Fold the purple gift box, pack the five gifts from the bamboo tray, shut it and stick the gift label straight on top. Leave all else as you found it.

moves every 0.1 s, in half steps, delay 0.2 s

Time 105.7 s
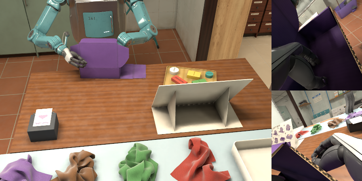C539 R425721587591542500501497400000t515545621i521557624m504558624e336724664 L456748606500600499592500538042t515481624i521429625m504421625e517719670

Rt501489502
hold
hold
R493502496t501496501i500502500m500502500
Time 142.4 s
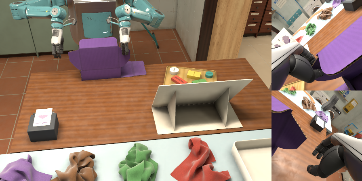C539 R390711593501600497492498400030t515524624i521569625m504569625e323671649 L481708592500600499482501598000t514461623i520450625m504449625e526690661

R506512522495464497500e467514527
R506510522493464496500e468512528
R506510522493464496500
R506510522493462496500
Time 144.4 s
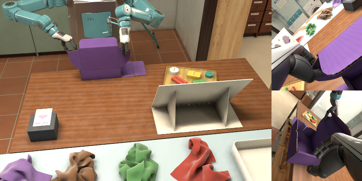C539 R405722615519598493593480469030t515524624i521569625m504570625e313679657 L481708592500600499482501598000t514462623i520450625m504449625e526690661

R611514488505478521500e620486418
R594536488504482518500e606500440
R571562487502488513500e586520460
R541588484502494505500e554540480
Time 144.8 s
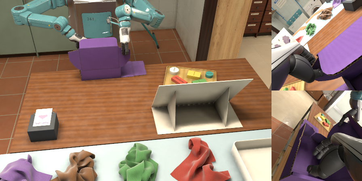C539 R427725613504600499599495485030t515524624i521569625m504570625e337677640 L481708592500600499482501598000t514462623i520450625m504449625e526690661

R520598481e532548492
R506588485
R503566490
R502544496
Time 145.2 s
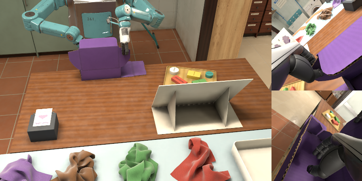C539 R435743610500600501599500489030t515524624i521569625m504570625e346686637 L481708592500600499482501598000t514462623i520450625m504449625e526690661

R501530498 Lt503477490i499516492m501508495
R498526499 Lt501491497i500506497m500503498
Rt500500501 Lt500501500i499500500m500499500
R496526500t500505500i500498500m500499500 Li499499500
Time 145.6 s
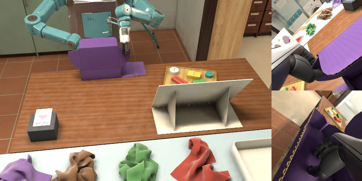C539 R436748609501600500599499489031t516523624i521568625m504569625e347689637 L481708592500600499482501598000t514462623i521450625m504449625e526690661

Rt500509499i499496499m500497499 Lt500501500i499498500m500498500
R496526500500500500500t500510498i499495499 Lt500501500i500498500m500498500
Lt500504500i500493500m500494500
Rt500508499i500498500 Lt501511500i500486500m500488500
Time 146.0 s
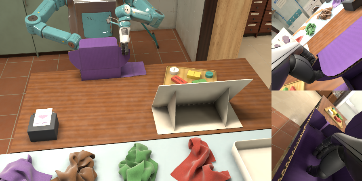C539 R436748609500600500599500489029t516523624i521567625m504567625e347688637 L480708592500600499482501598002t514464624i520448625m504447625e526690661

Rt499506499i500499500 Lt501512500i501486500m500487500
Rm500501500 Lt501507500
Rt499505499i500501500 Lt501501500
Rt499505500
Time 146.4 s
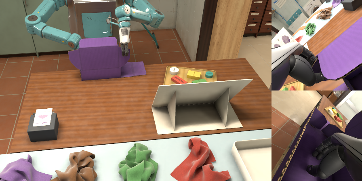C539 R436748609500600500599500489027t516524624i521565624m504566624e347688637 L480708592500600499482500598025t515475624i520435625m504435625e526690661

L504502497
Rt499507499i501500500 L530502503
L564502508
L585506512
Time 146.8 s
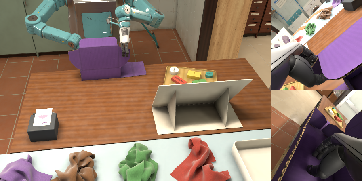C539 R436748609500600500599500489027t516524624i521565624m504567624e347688637 L482708592500600499482501598027t515474624i521433625m504432625e528690662

Ri500499500 L588512519t500503500i500497500m500497500
Rt499508499 L575522530497496510500t500509500i500491500m500491500
Rm500499500 L561532543494490519500t500514500i500486500m500486500
L542538548493488526500t500517500i500484500m500484500
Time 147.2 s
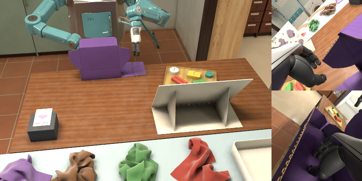C539 R436748609500600500599500488027t517524623i521565624m504567624e347688637 L499710597497600498481501598033t515477624i521429625m504429625e540693672

L527538547492486527500e551524581
L519536545491484529500i500494500
L517536544490484531500
Rt499507499m500501500 L516538545490486531500
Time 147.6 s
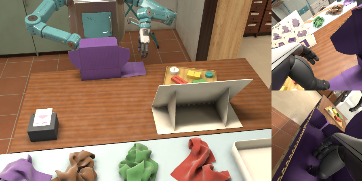C539 R436748609500600500599500489027t517524623i521565624m504566624e347688637 L505717607479597490471503596065t515493624i521414625m504414625e551699689

L516538545491486529500
Rt499506500 L516536545491486529500
L516536545491486529500
L516538545491486529500
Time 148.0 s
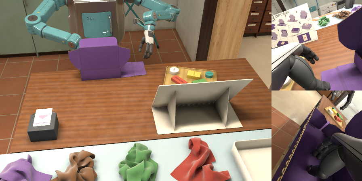C539 R436748609500600500599500489027t517524624i521565624m504567624e347688637 L508725617460589480460503592066t515494624i521413625m504413625e558699708

L515536543491486529500
Rt499505500i500501501 L510524528494492519500
Rt499504500i500502501
Rt499503500m500501501 L501504498
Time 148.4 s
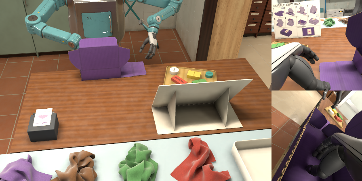C539 R436748609499600499599501489026t516524624i521564624m504567624e347688637 L510731625446579470452501588066t515494624i521413625m504413625e562690723

Ri500503501
Rt499502500
Ri500504500m500501500
hold
Rt499501500 L503502495
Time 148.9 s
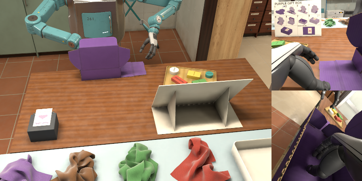C539 R436748609500600499599500489027t516524624i521564625m504568625e347688637 L510731625446579470452501588066t515494624i521413625m504413625e563689723

Rt499503500
Rt499506499i500499500m500499500
Rt499509499i500497500m500498500
Rt499510499i500496500
hold
Rt499508499i500498500
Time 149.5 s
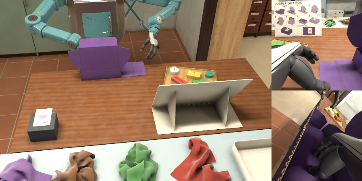C539 R436748609500600499599500489028t516523624i521567625m504567625e347688637 L510731625446579470452500588066t515494624i521413625m504413625e563690723

Rt499505499i500501500m500501500 L500504496e496520503
R499526502t499504499i500503500m500502500 Le493538505
Rt499503500 Le489548508
Rt499502501i500504501 Le484556507
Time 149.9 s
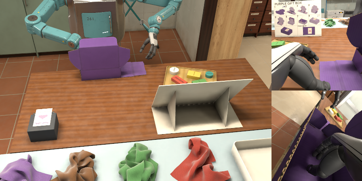C539 R435748609499600500599501489025t517525624i521564624m504566625e347688637 L510731625446579470452500588066t515494624i521413625m504413625e562693724

Rt499503500i500502501 Le478566506
Rt499504500 Le470576504
Le462582502
Rt499504500 Le455584498
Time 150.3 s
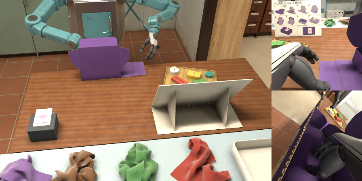C539 R436748609499600499599500489028t516524624i521566625m504568625e347688637 L510731625446579470452500588066t515494624i521413625m504413625e557707725

Le449584493
Rt499503500i500502501 Le441582486
Le434576482
Le430570478
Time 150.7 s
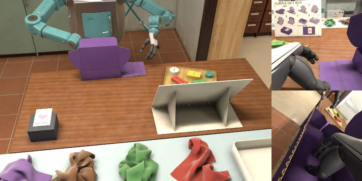C539 R436748609500600499599500489028t516524624i521566625m504568625e347688637 L510731625446579470452500588066t515494624i521413625m504413625e550720725

Rt499502500i500503500 Le428566474
Rm500501501 Le446546477
hold
Rt499503500i500501500
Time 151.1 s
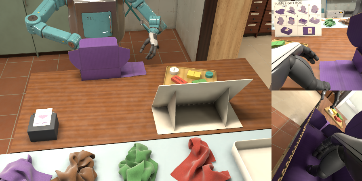C539 R436748609500600499599500489028t516524624i521566625m504568625e347688637 L510731625446579470452500588066t515494624i521413625m504413625e533737719

Rt499505500m500499500
Ri500499500
hold
L502512513497498505500
Ri500501500m500501500 L503530545490492518500
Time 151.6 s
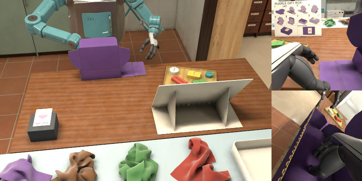C539 R436748609499600499599500489028t516524624i521566625m504568625e347688637 L510731625446579470452501588066t515494624i521413625m504413625e533737719

Rt499503499 L503546570485488528500
Rt499502500 L504554580482484529500
L502562567484484525500e401516621
Rt499505499i500500501 L497580539488484518500
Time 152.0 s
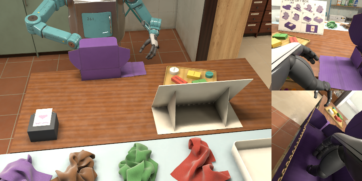C539 R436748609499600499599500489028t516524624i521566624m504568625e347688637 L510738637437566459445501584066t515494624i521413625m504413625e521742741

Rt499508499i500498500m500499500 L484590509494486511500
L470586488500488504500e444508519
L458558481500494500500e468506505
Rt499507499i500499500 L451516485498500499500e481504501
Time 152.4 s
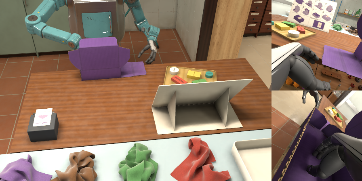C539 R436748609500600499599500489028t516524624i521566625m504567625e347688637 L507755641436557448437500578066t515494624i521413625m504413625e504744753

Rt499505500i500500501m500501500 L459474491495508497500e510498499
Ri500501500 L481442497490518492500
Rt499504500 L500436500486526488500
Rt499503500i500502500 L505444496484530487500
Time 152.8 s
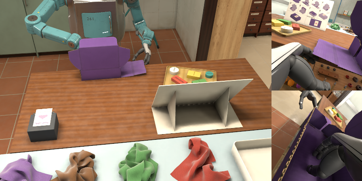C539 R436748609500600499599500489028t516524624i521566625m504568625e347688637 L499751640435557449441505581066t515494624i521413625m504413625e506744754

L500456491483532486500
L500466488482532488500
L498472487482530488500
L498474487483530486500i501499500
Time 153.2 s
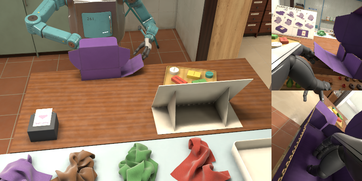C539 R436748609499600499599500489028t516524624i521566625m504568625e347688637 L499741639431558457462521590066t515494624i521413625m504413625e524738751

L496474486483530486500
L495476484482530488500
L490476481482530488500
L486476476480528487500
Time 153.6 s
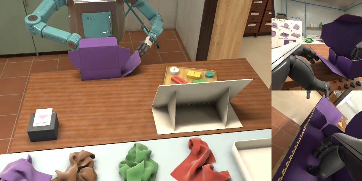C539 R436748609499600499599500489028t516524624i521566625m504568625e347688637 L498736637428560465484535592066t515494624i521413625m504413625e535732746

L480478473478528486500i500498500
L479478472478528486500
L478480474478528486500
L477480471478526486500
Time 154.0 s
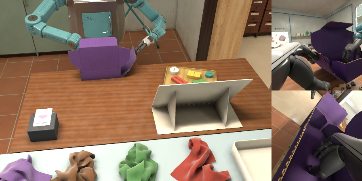C539 R436748609499600499599500489028t516524624i521566625m504568625e347688637 L495731633428562470507550586066t515494624i521413625m504413625e539732736

L475484470478526486500
L472486471480528487500
L470490472480530487500
L468490471480530487500
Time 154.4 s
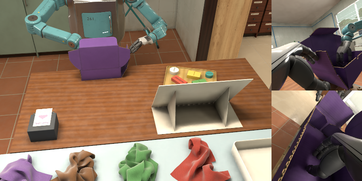C539 R436748609499600499599500489028t516524624i521566625m504568625e347688637 L490727628429565474526560576066t515494624i521413625m504413625e538733727

L469492469480528487500
L469492469480528487500
L468494471483528486500
L469498474483530486500
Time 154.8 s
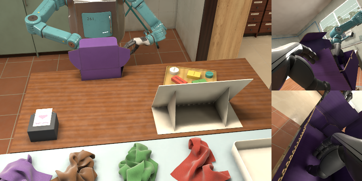C539 R436748609499600499599501489028t516524624i521566625m504568625e347688637 L483725622430569480549567556066t515494624i521413625m504413625e536733709

L471502475483530486500
L471506475483530486500
L470510476485530485500
L470516476485530485500
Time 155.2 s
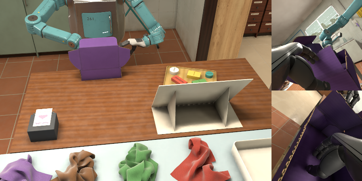C539 R436748609499600499599501489028t516524624i521566625m504568625e347688637 L476725618434573485566567534066t515494624i521413625m504413625e532730696

L469530478489528483500
L462550482492522477500
L465556485498514471500t500498501i500501500m500501501
L477544487502506467500i500503500m500501501
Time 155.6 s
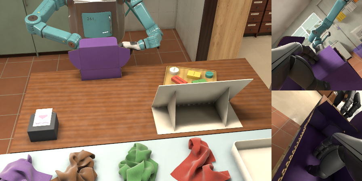C539 R436748609499600499599501489028t516524624i521566625m504568625e347688637 L470731614441580491579560514067t515494624i521412625m504413625e527727685

L491530488504502463500t500495500i500505500m500504500
L498522487505500462500t500497500i500501500m500501500
L501518487505498466500t500494500i500502500m500502500
L501516487505498471500t500493500i500504500m500503500
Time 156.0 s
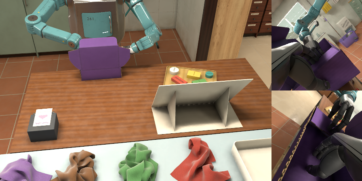C539 R436748609499600499599500489028t516524624i521566625m504568625e347688637 L467738612463593495592538512060t515490624i521415625m504415625e526723679

L502516488505500475500
L503514486504500480500t500495500i499505500m500504500
L506514485502498483500t500496500i499505500m500505500
L507512488501498485500t500496500
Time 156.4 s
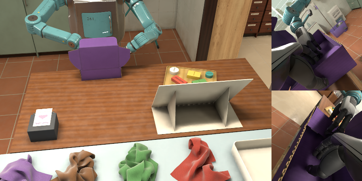C539 R436748609500600499599500489028t516524624i521566625m504568625e347688637 L468741610480598497597520513052t516484625i521418625m504417625e525719674

L506512489503500486500t500496499i500505499m500505499
L507512488502500488500t500496499i500505499m500505499
L506510489501500489500t500496500i500505500
L507508492502500492500t500497500i500504500m500504500
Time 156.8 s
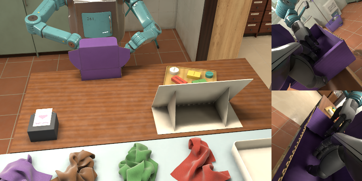C539 R436748609500600499599500489028t516524624i521566625m504568625e347688637 L469743608490600499599510514043t516479624i521422625m504422625e523717672

L507506492501500494500t500497500i500504500
L507506492500500496500t500497500i500505500m500504500
L507504495500500496500m500504500
L507502495t500497500i500505500m500504500
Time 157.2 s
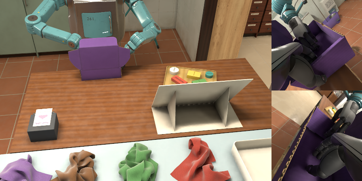C539 R436748609500600499599500489028t516524624i521566625m504568625e347688637 L470744608495600499599505513037t516476624i521424625m504424625e523716671

L509502496501498498500t500497499i499505499m500504499
L509500496t500497499i499505499m500504499
L508498498i500505499m500504499
L508496498499500502500t499498500m500504500
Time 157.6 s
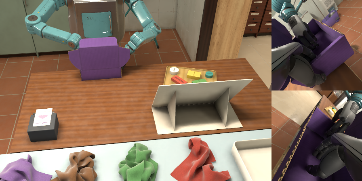C539 R436748609500600499599500489028t516524624i521566625m504568625e347688637 L472744607497600500599503514030t516472623i521428625m504427625e523715670

L508496498t500497500i500505500
Lt500496499i500506499m500504499
Lt500495499i499507499m500506499
Lt500495499i499508499
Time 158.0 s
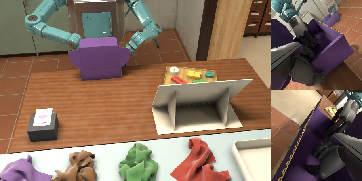C539 R436748609500600499599500489028t516524624i521567625m504568625e347688637 L473743607496600499599504514026t516469623i521429625m504428625e524715671

Rt499503500 Lt500495499i500508498m500506499
Lt500494499i500509498m500506499
Lt500493498i500510498m500507498
Lt501492498i499511498m500507498
Lt501491497i499512497m500508497
Lt501490497
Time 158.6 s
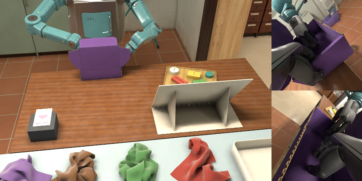C539 R436748609500600499599500489028t516524624i521567625m504568625e347688637 L473743607496600499599504514019t516465623i521432625m504431625e524715671

Lt501489496i500512496
Lt501488496i500513497m500508498
Lt501487495i500513496
Lt501486495i499514496m501509497
L504500497t501485495i499515496
Lt501485494
L504498497t502483494i500516495m500510497
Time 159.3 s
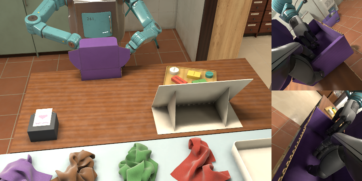C539 R436748609500600499599500489028t516524624i521567625m504568625e347688637 L473743607496600499599504514018t516465622i521432625m504432625e524715671

hold
Lt502482492i499517494
hold
Lt502480491i499518494m500511496
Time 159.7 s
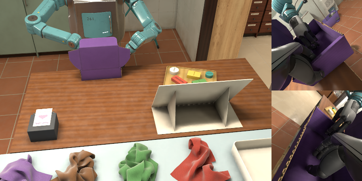C539 R436748609500600500599500489028t516524624i521567625m504568625e347688637 L473743607496600499599504514017t516465623i521433625m504432626e524715671

L504498497
Lt503477490i499520493m500512495
hold
L501496498t503476490i499518494m501511497
